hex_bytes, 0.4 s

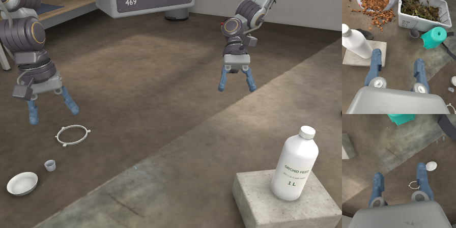R -256 351 492, 11 99 -6, -94 9 -33, 72. L 190 375 664, 0 62 -78, -100 0 1, 72. Base. Camera 810, 1 58 82, 100 -1 0

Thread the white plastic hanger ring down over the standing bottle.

800800800800800800000800800800800800800000408AA9531
